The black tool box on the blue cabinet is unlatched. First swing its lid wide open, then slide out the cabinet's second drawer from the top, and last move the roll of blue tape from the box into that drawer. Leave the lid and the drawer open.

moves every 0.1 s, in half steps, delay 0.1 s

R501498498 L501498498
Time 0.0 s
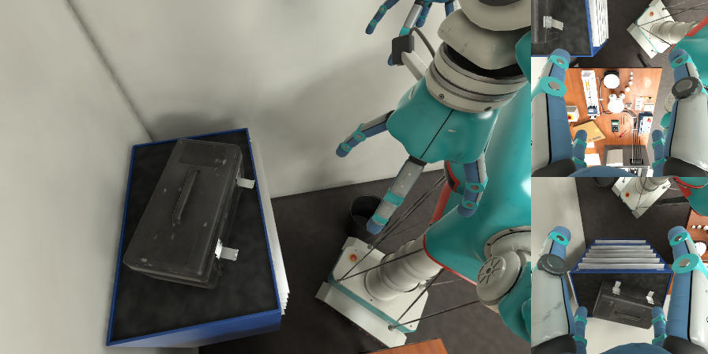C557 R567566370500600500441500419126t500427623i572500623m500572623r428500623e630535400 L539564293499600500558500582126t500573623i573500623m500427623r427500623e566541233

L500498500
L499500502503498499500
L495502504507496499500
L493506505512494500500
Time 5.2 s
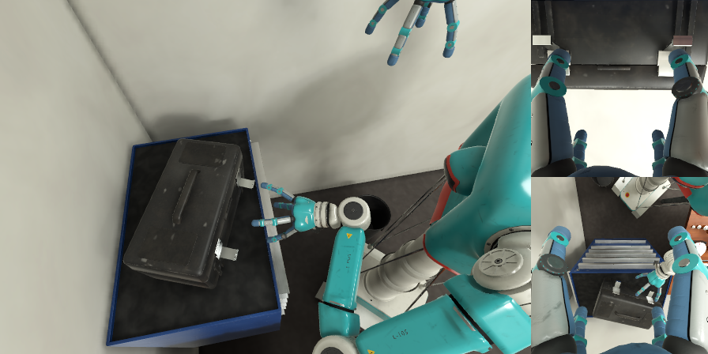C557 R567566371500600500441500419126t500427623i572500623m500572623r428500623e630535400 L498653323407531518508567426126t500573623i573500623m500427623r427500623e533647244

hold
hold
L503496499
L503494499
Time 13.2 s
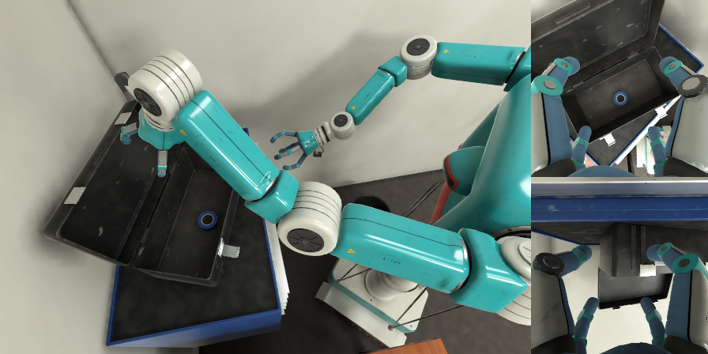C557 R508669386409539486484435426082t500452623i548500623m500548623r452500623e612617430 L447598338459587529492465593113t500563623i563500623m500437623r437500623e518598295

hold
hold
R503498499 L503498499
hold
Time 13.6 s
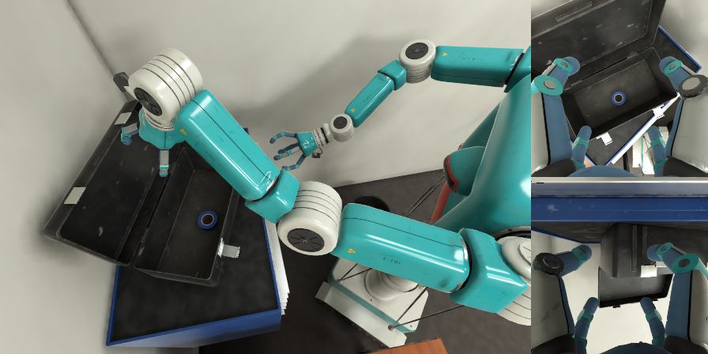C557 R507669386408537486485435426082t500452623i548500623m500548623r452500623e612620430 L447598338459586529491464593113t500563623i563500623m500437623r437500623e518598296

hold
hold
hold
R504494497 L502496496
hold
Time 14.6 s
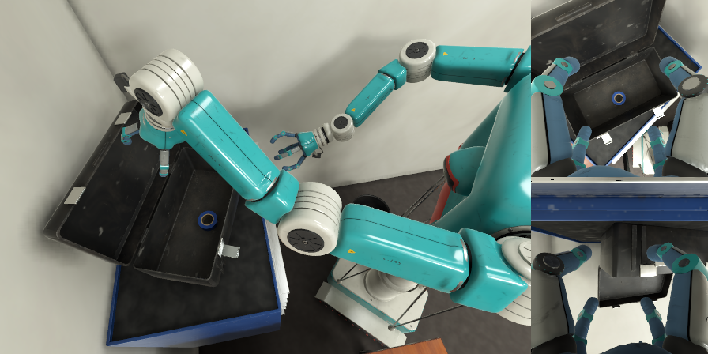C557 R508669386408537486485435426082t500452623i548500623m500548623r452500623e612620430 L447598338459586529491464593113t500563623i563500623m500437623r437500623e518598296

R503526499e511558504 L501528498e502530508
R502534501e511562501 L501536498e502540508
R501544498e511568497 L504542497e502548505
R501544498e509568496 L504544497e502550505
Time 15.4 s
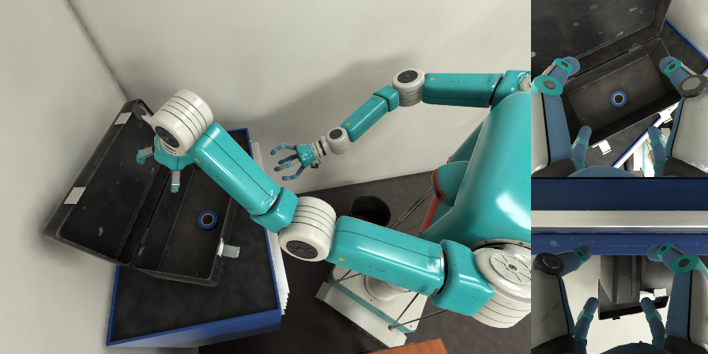C557 R508686386408538486485435426082t500452623i548500623m500548623r452500623e616645430 L447615337459587529491464593113t500563623i563500623m500437623r437500623e519616298

R503538499e504552500 L501536498e500542504
R503540499e504554500 L503538499e500544504
R501540498e504554497 L503540499e500546504
R501538498e503552499 L503538499e500544504
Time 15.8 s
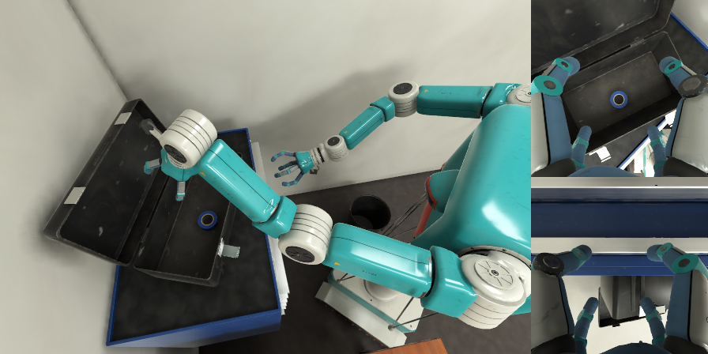C557 R508694386409538486485435426082t500452623i548500623m500548623r452500623e617657430 L447623337459587529491464593113t500563623i563500623m500437623r437500623e519625299

R500536500e504550500 L503536499e500542504
R502534501e504548502 L503536499e500540504
R503534499e504548502 L501536498e500540504
R503536499e504552500 L501536498e500542504
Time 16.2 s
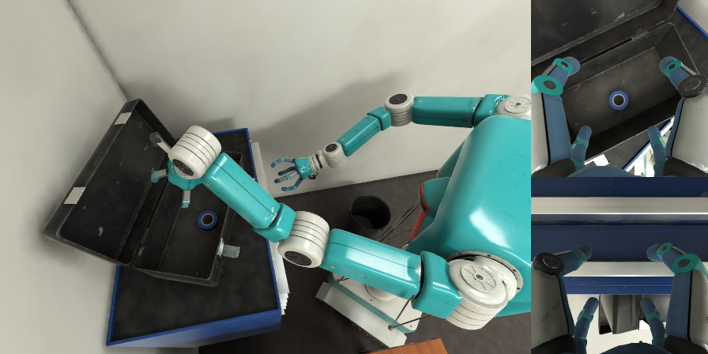C557 R508704386409538486485435426082t500452623i548500623m500548623r452500623e618668430 L447633338459587529491464593113t500563623i563500623m500437623r437500623e518635300

R500536500e503552499 L501536498e500542504
R501540498e503554499 L503538499e500544504
R501540498e504556497 L503540499e499548506
R501534498e503554499 L501536498e499544506
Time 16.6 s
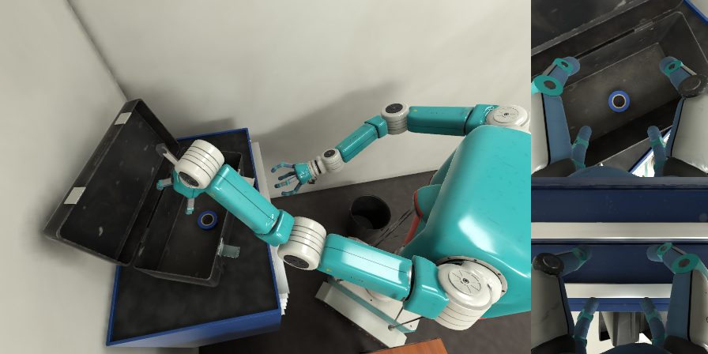C557 R508714386409538486485435426082t500452623i548500623m500548623r452500623e618680430 L447642338459587529491464593113t500563623i563500623m500437623r437500623e518644301

R501532498e504552500 L502534496e499540506
R503532499e504552500 L504530497e500538509
R503524499e503548504 L503524499e500530509
R500512500499500502500e504536502 L503512499e501520507
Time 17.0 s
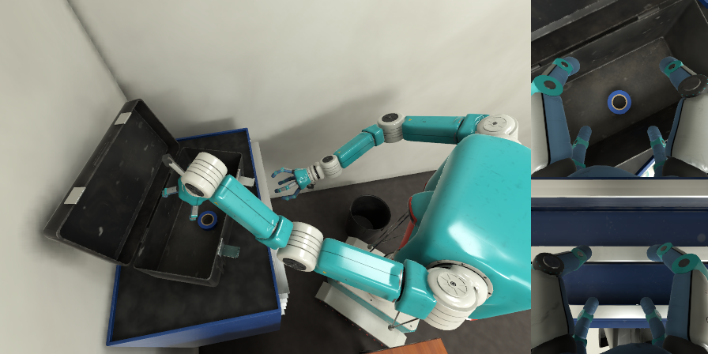C557 R508721386409538486485435426082t500452623i548500623m500548623r452500623e619691430 L447650337459587529491464593113t500563623i563500623m500437623r437500623e518654302

Re504520497
hold
hold
hold
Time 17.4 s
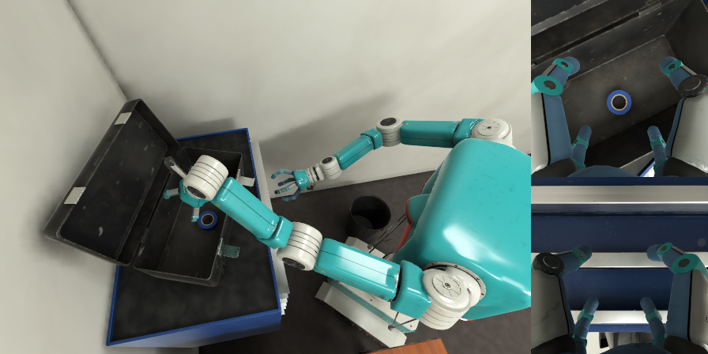C557 R508723386408537485485434426082t500452623i548500623m500548623r452500623e619696430 L448652337459586529491464593113t500563623i563500623m500437623r437500623e518656303

hold
R484504496t500505500i495500500m500495500r505500500
R467508493t500506500
R457510490i495500500m500495500r505500500
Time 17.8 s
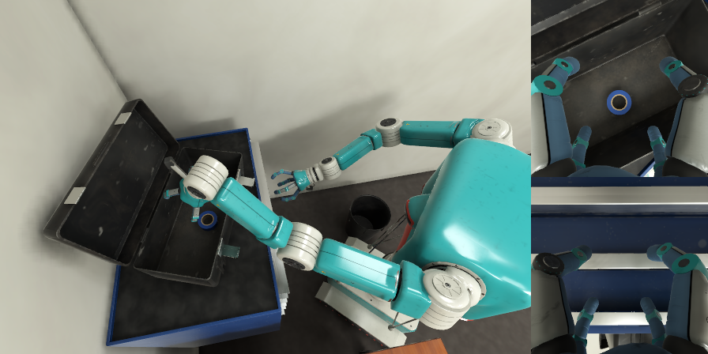C557 R507724386408537485485434426082t500452623i548500623m500548623r452500623e618696429 L448653337459587529491464593113t500563623i563500623m500437623r437500623e518656303

R456512492t500505500i495500500m500495500r505500500
R460512494t500505500i495500500m500495500r505500500
R464510494t500505500i495500500m500495500r505500500
R472510494t500504500i495500500m500495500r505500500
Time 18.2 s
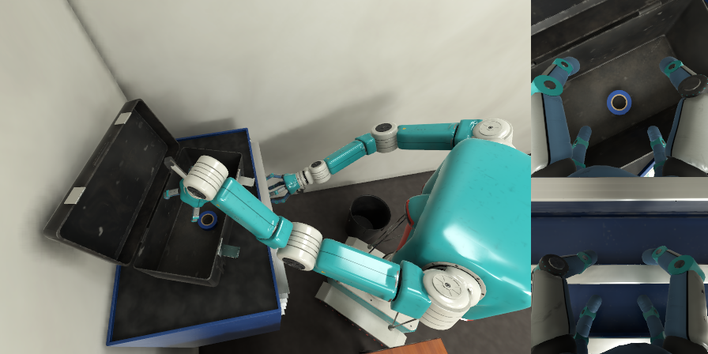C557 R497727384408537485485434426068t500460623i541500623m500541623r459500623e611694420 L448653337459587529491464593113t500563623i563500623m500437623r437500623e518656303

R480506496t500504500i495500500m500495500r505500500
R490502497t500504500i495500500m500495500r505500500
Rt500504500i495500500m500496500r504500500
R496500498501500498500t500504500i495500500m500496500r504500500
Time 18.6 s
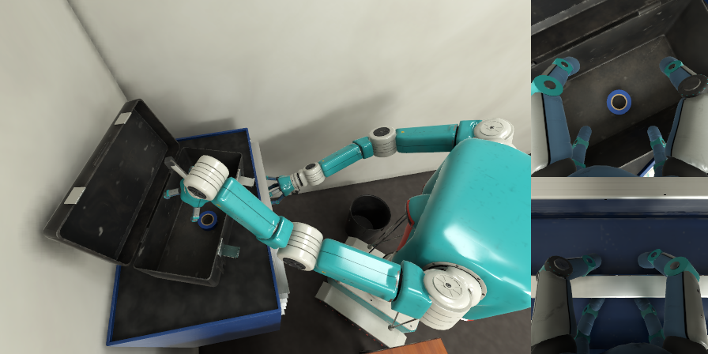C557 R492729384408537485485434426057t500465623i535500623m500535623r465500623e608693415 L448652337459586529491464593113t500563623i563500623m500437623r437500623e518656303

Rt500504500i495500500m500496500r504500500
Rt500504500i495500500m500497501r503500501
Rt500504500i495500500m500497501r503500501
Rt500504500i495500500m500502501r498500501
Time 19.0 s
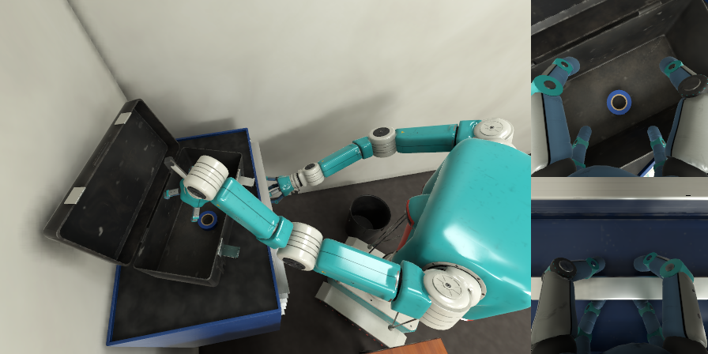C557 R492729384408537485485435426047t500470623i530500623m500531622r469500622e608693415 L448653337459587529491464593113t500563623i563500623m500437623r437500623e518656303

Rt500504500i495500500
Rt500504500i495500500
Rt500504500i495500500
Rt500504500i495500500
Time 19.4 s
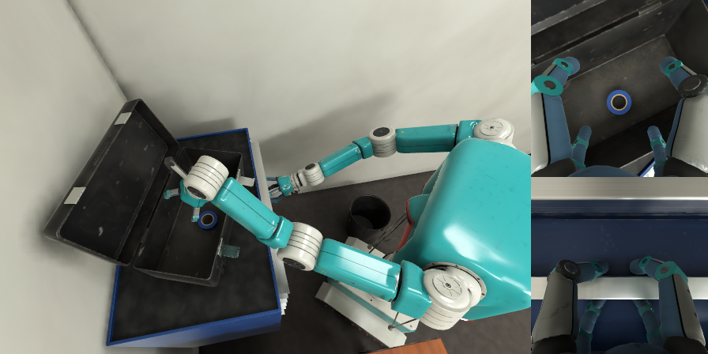C557 R492729384408537485485435426042t500475623i524500623m500530623r470500623e608693415 L448653337459587529491464593113t500563623i563500623m500437623r437500623e518656303

R504498497t500499500i495500500
R510498499i495500500
R516496500i495500500
R525496505t500508497i490500495m500489497r511500497
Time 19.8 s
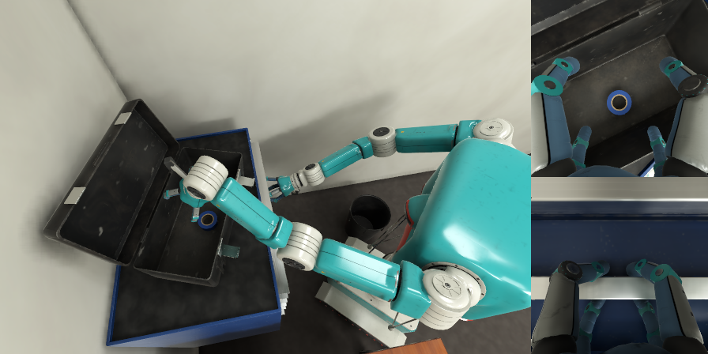C557 R493729384408538485485435426044t500475623i519500623m500532623r468500623e608693415 L447653337459587529491464593113t500563623i563500623m500437623r437500623e518656303

R536496506t500521490i472500482m500470487r530500487
R549494506t500530481i460500465m500456472r544500472
R568498510t500526482i459500462m500457469r543500469
R588506514t500511492i466500467m500465474r535500474
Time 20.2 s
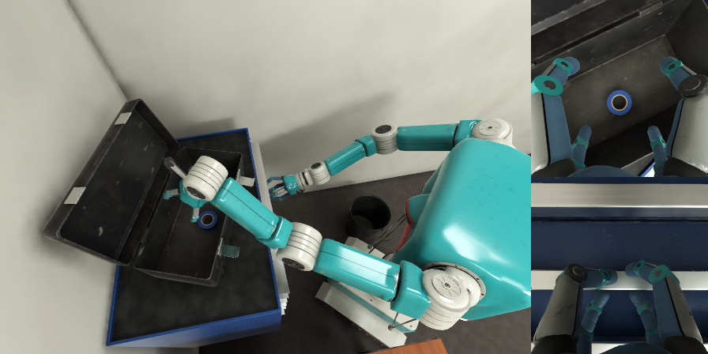C557 R499728384408537485486435426015t500494614i512500621m500522620r478500620e613696422 L447653337460587529491464593113t500563623i563500623m500437623r437500623e518656303

R588496514t500513493i471500475m500478485r521500486
R590496511t500486511i509500508m500512510r487500511
R592496512t500488510i507500507m500510509r490500510
R593496513t500491508i503500504m500507507r493500507
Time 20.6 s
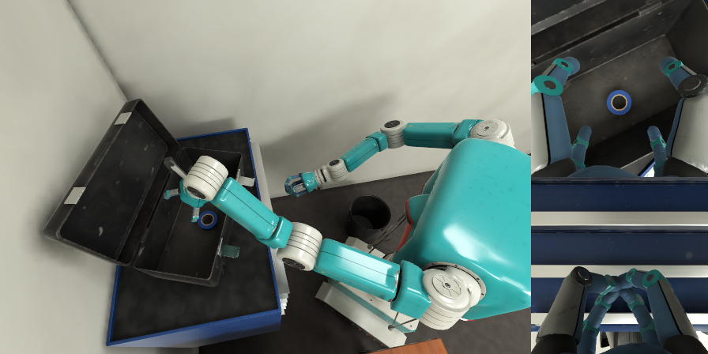C557 R518729388409538486485435426000t500495615i506500619m500508616r492500616e629703434 L447653337460587529491464593113t500563623i563500623m500437623r437500623e518656303

R593496513t500499503i498500502m500500503r500500503
R592496512t500504501m500496501r504500501
R589496512t500505500i495500500m500495500r505500500
R589496512t500506500i494500500m500494500r507500500e579500527
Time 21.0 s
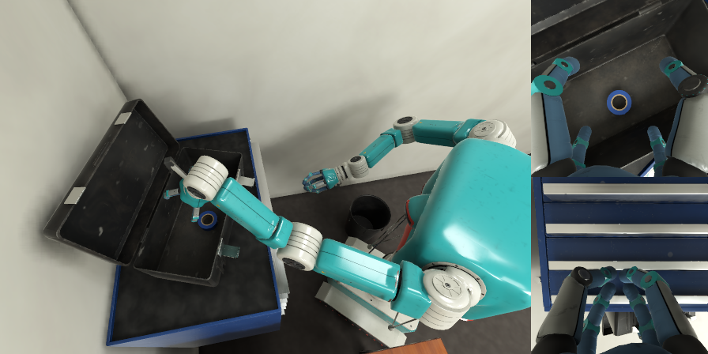C557 R539729391409538486485435426014t500487623i508500624m500514624r485500624e646707442 L447653337459587529491464593113t500563623i563500623m500437623r437500623e518656303

R592496512t500506500m500494500r506500500e582496525
R592498512t500506499i497500499m500494499r506500499e587496520
R591498513t500506499m500493499r507500499e587494516
R587496512t500506497i492500495m500492496r508500496
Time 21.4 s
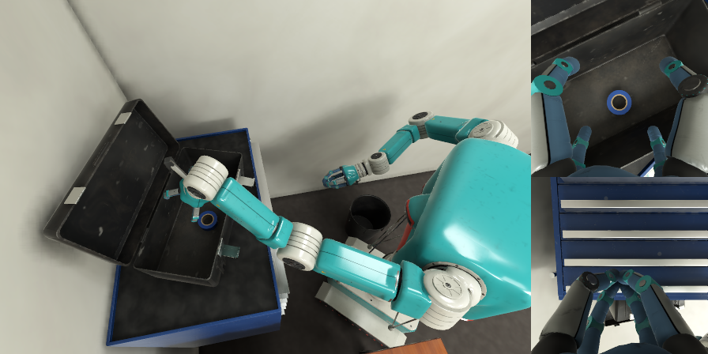C557 R559729394409538486485435426005t500492625i506500625m500510624r492500624e664706447 L448653337459587529491464593113t500563623i563500623m500437623r437500623e518656303

R569496508t500507497m500492496
R545496506m500492496r507500496
R521498503m500492496
Rt500506496
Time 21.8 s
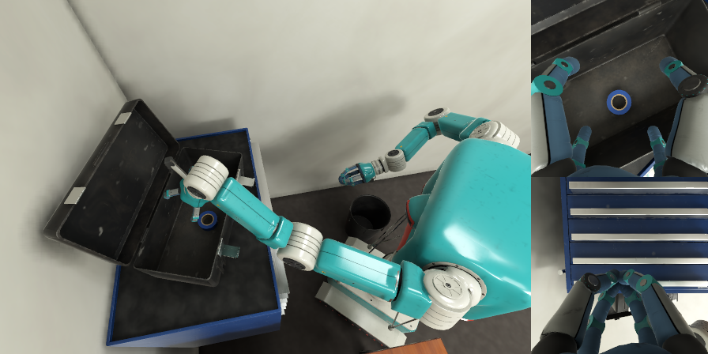C557 R573729396409538485485435426002t500492625i505500624m500508624r493500624e679704450 L448653337459587529491464593113t500563623i563500623m500437623r437500623e518656303

hold
Ri493500496
Rm500493496
hold
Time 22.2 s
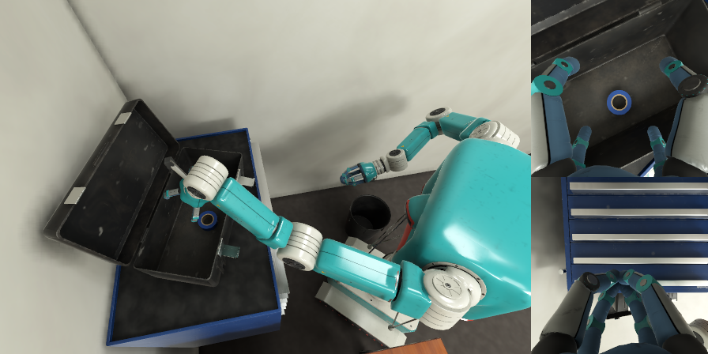C557 R575729397409538485485435426002t500492624i505500624m500508624r493500624e680704449 L448653337459587529491464593113t500563623i563500623m500437623r437500623e518656303

R500498500t500505497
hold
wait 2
R482498492498500504500t500501499i498500498m500497498r502500498
R462498486499500506500t500484501i516500502m500515501r485500501
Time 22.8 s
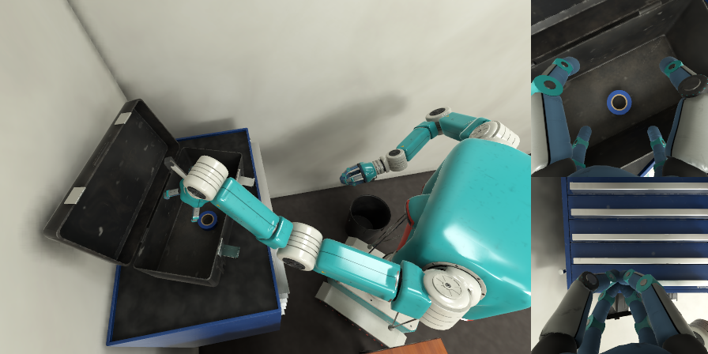C557 R574729397409538485485435426003t500492624i505500624m500508624r493500624e680704449 L448653337459587529491464593113t500563623i563500623m500437623r437500623e518656303

R444498481500500509500t500468501i536500501m500533501r466500501
R433500477499500511500t500463499i541500500m500537500r462500500
R428500474499500511500i530500498m500528498
R429500472499500511500t500488498
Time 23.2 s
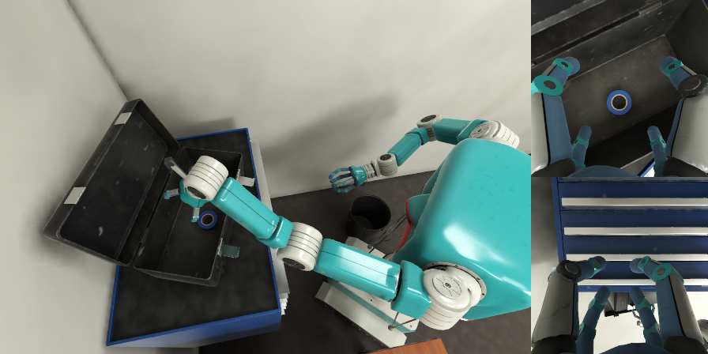C557 R562729393406532485489433427055t500464625i532500626m500533625r468500625e670711445 L448653337459587529491464593113t500563623i563500623m500437623r437500623e518656303

R429498475499500511500
R429498475499500511500i502500499
R429498475498502512500e443522457
R428498474498502512500t500501500m500499500e444520456
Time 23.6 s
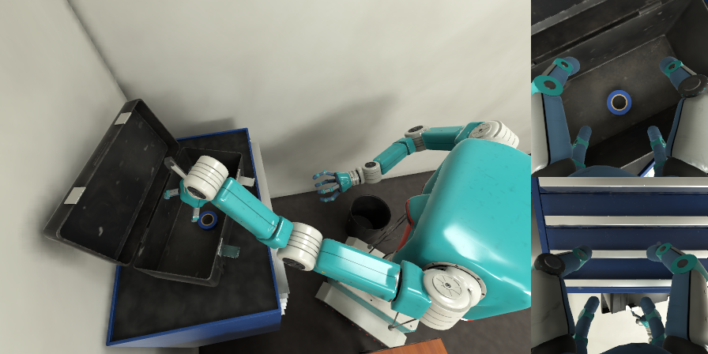C557 R546729387404524484495432427082t500452623i547500623m500547623r454500624e658717436 L448653337459587529491464593113t500563623i563500623m500437623r437500623e518656303

R428500474499500511500m500499500e446520450
R429500475499500511500
R429498475499500511500
R429498475499500511500
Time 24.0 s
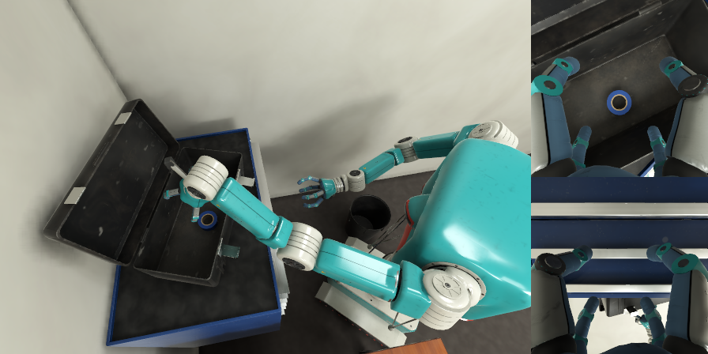C557 R530730381402515485501430429081t500453623i547500623m500547623r453500623e646722425 L447653338459587529491464593113t500563623i563500623m500437623r437500623e518656303

R429498475499500511500
R431498476499500511500
R447498480500500509500
R465500485499500506500
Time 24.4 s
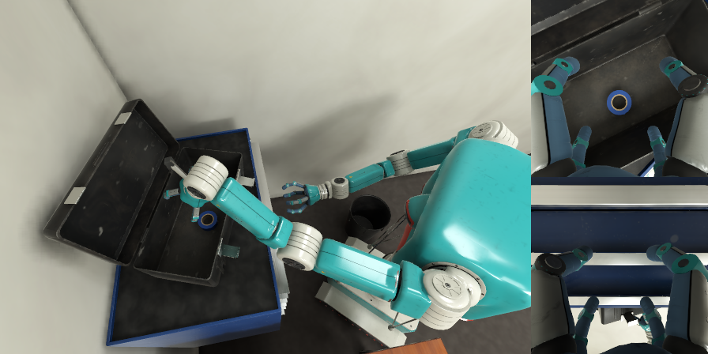C557 R514729376402506484507429429081t500453623i547500623m500547623r453500623e635724409 L447653337459587529491464593113t500563623i563500623m500437623r437500623e518656303

R483500493
hold
hold
hold
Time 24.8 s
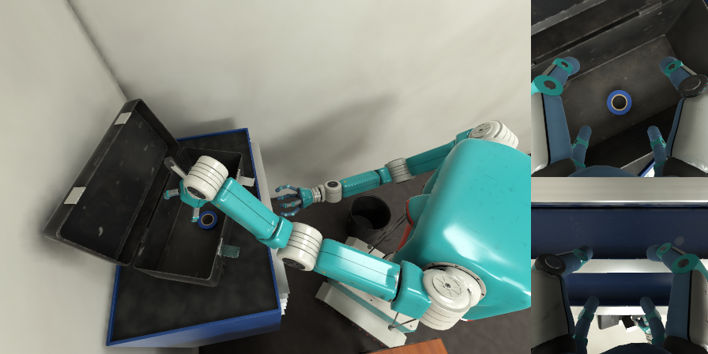C557 R509730374401504484509429430081t500453623i547500623m500547623r453500623e632724402 L447653337459587529491464593113t500563623i563500623m500437623r437500623e518656303

hold
Re499496506
Re494490515
Re491486525
R501498498e488484530
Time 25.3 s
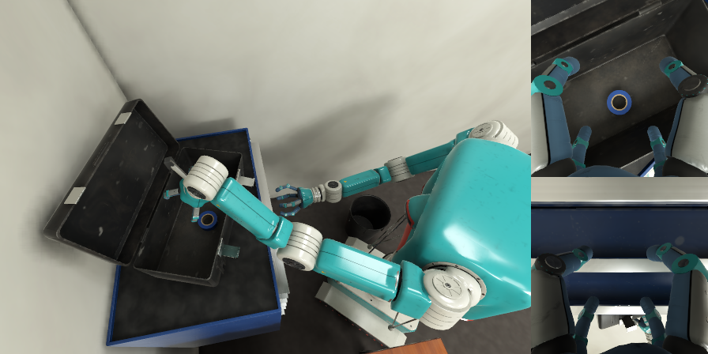C557 R509730374401504484509429430081t500453623i547500623m500547623r453500623e631723403 L448653337459587529491464593113t500563623i563500623m500437623r437500623e518656303

Re486480533
Re482474536
Re481468535
R500498500t500503500i496500500m500496500r503500500e477464533
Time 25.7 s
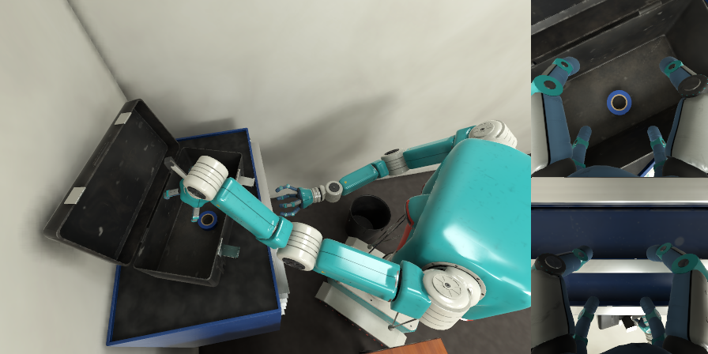C557 R509730374401503484509429430081t500453623i547500623m500547623r453500623e628719411 L447653337459587529491464593113t500563623i563500623m500437623r437500623e518656303

R486498497t500505500i495500500m500495500r505500500e473472508
R467498493t500505500i495500500m500495500e470484479
R457498490t500505500i495500500m500495500r505500500e467490461
R454500493t500505500i495500500m500495500r505500500e465488456
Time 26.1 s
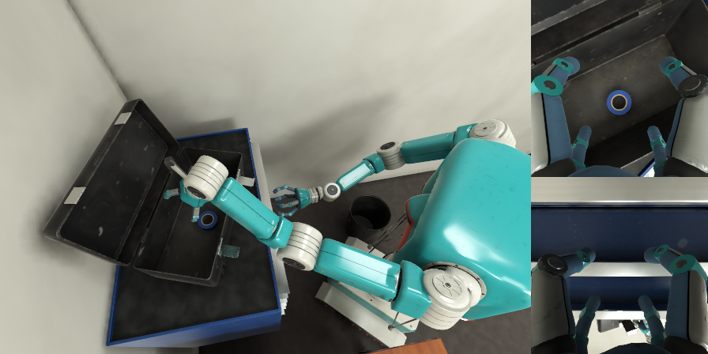C557 R505730373401503484509429430073t500457623i543500623m500543623r457500623e622713412 L448653338459587529491464593113t500563623i563500623m500437623r437500623e518656303

R456498492501500498500t500505500i495500500m500495500r505500500e465482456
R463500493t500505500i495500500m500495500r505500500e467478461
R469500494t500505500i495500500m500495500r505500500
R478500495t500505500i495500500m500495500r506500500
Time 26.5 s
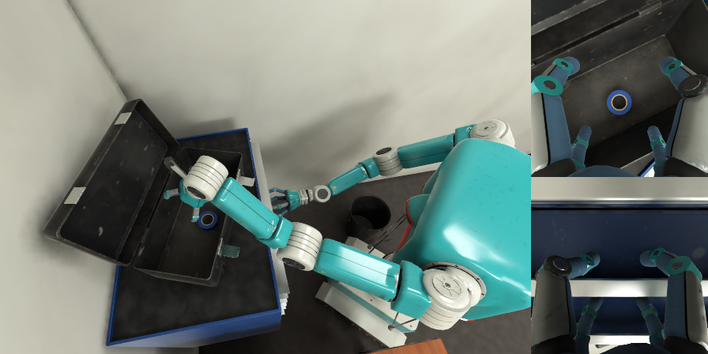C557 R495730372401504484509429430061t500463623i538500623m500538623r462500624e614709403 L447653337459587529491464593113t500563623i563500623m500437623r437500623e518656303

R489498496t500505500i495500500m500495500r506500500
Rt500505500i495500500m500495500r506500500
Rt500505500i495500500m500499500r505500500
Rt500505500i495500500m500501500r506500500
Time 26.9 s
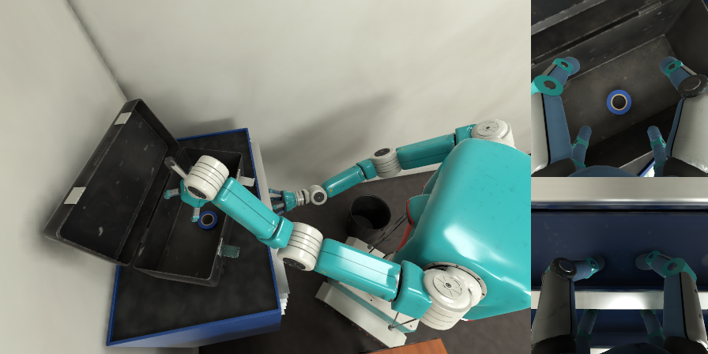C557 R492730371401503484509430430050t500469623i532500623m500533623r467500623e611706400 L448652337459586529491464593113t500563623i563500623m500437623r437500623e518656303

Rt500505500i495500500r501500500
Rt500505500i495500500
Rt500505500i495500500
Rt500505500i495500500
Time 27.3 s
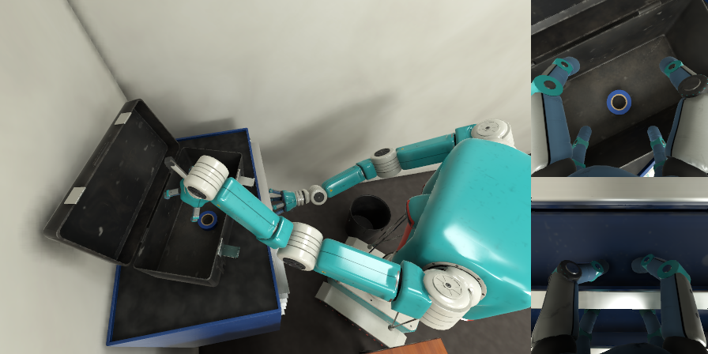C557 R492730371401503484509429430045t500475623i527500623m500533623r467500623e611706400 L448653337459587529491464593113t500563623i563500623m500437623r437500623e518656303

Rt500505500i495500500
Rt500505500i495500500
Rt500505500i495500500
Rt500505500i495500500
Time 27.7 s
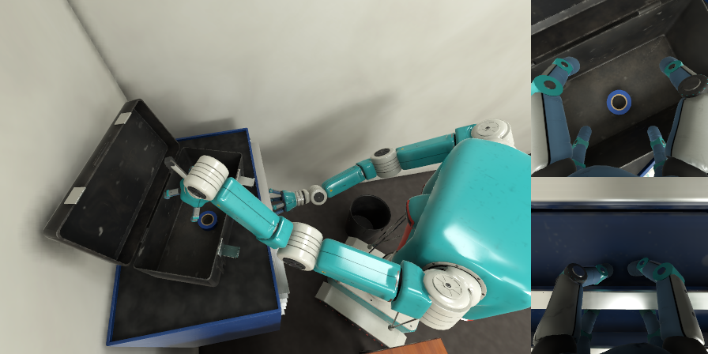C557 R492730371401503484509429430039t500481623i522500623m500534623r467500623e611706400 L448653337459587529491464593113t500563623i563500623m500437623r437500623e518656303

Rt500505500i495500500
Rt500505500i495500500
Rt500505500i495500500
Rt500505500i495500500
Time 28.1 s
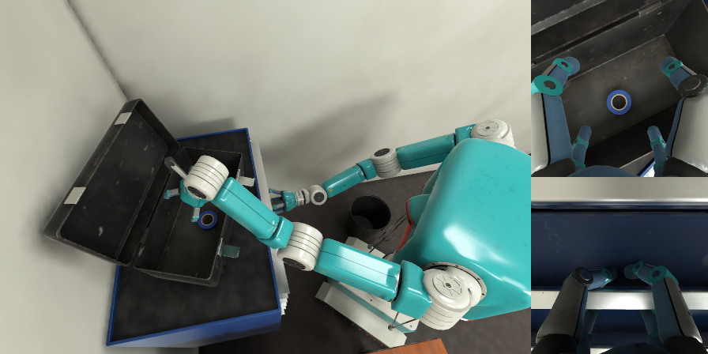C557 R492730371401503484509429430033t500488623i516500623m500534623r467500623e611706400 L448653337459587529491464593113t500563623i563500623m500437623r437500623e518656303

Rt500505500i494500500
Rt500506500i494500500
Rt500505500i494500500
R504498497t500500499i494500499
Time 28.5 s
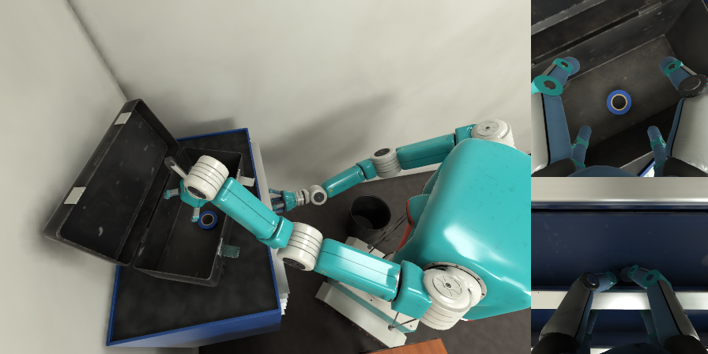C557 R492730371401503484509429430027t500493624i510500624m500534623r467500623e611706400 L448653337459587529491464593113t500563623i563500623m500437623r437500623e518656303

R510496499t500507496i492500495m500493498r507500498
R516496500t500520487i474500481m500473490r528500489
R521496503t500530475i463500463m500459476r542500475
R528498504t500534469i462500457m500457472r544500470
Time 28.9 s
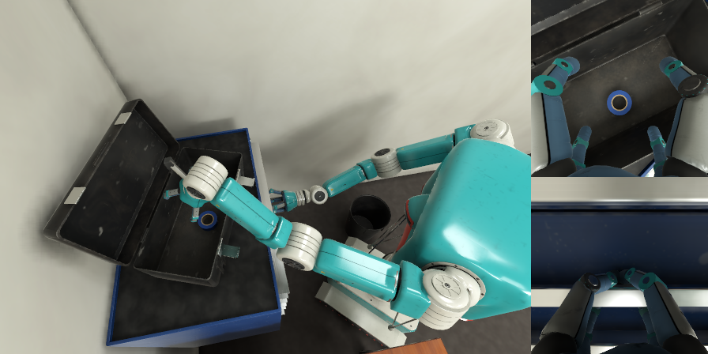C557 R494730371401504484509429430024t500493624i505500622m500530622r470500623e613708401 L447653338460587529491464593113t500563623i563500623m500437623r437500623e518656303

R536498506i465500460m500459471r542500470
R539498508i466500461
R534500505m500461472r540500471e528520520
R515500501
